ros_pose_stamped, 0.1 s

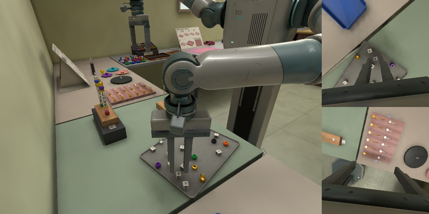R 459 -422 254, 0 0 -100, 0 -100 0, 128. L 748 185 47, 0 0 -100, 77 -63 0, 26. Base. Camera 970 408 400, -53 -70 -47, -78 62 -4
right_pose: {position: {x: 0.4589, y: -0.4219, z: 0.2543}, orientation: {x: -1.000, y: 0.001, z: 0.001, w: 0.001}}
right_gripper: {position: 0.1280}
left_pose: {position: {x: 0.7482, y: 0.1848, z: 0.0467}, orientation: {x: 0.903, y: 0.429, z: -0.001, w: 0.002}}
left_gripper: {position: 0.0256}
base: {forward: 0.0000, left: 0.0000, turn_left: 0.000}

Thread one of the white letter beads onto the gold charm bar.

right_pose: {position: {x: 0.4590, y: -0.4219, z: 0.2543}, orientation: {x: -1.000, y: 0.001, z: 0.001, w: 0.001}}
left_pose: {position: {x: 0.7486, y: 0.1833, z: 0.0398}, orientation: {x: 0.904, y: 0.428, z: -0.001, w: 0.002}}
base: {forward: 0.0000, left: -0.0001, turn_left: 0.000}
